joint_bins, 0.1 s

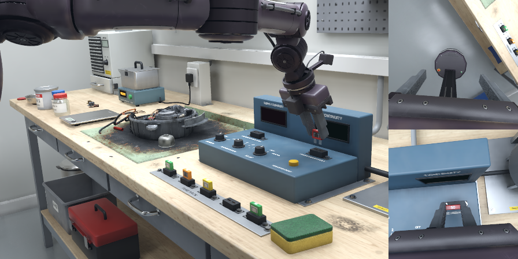R joints 64 80 -68 68 -63 -15 119, 505 -664 1026, 30 -29 -91, -71 -71 -1, 28. L joints 162 7 -125 109 -40 60 -163, 375 -12 1280, 0 0 -100, 0 -100 0, 110. Torso joints 838. Camera -568 -633 1312, 94 23 -25, 22 -97 -6

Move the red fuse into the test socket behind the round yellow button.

128 128 128 128 128 128 128 36 128 128 128 128 128 128 128 255 128
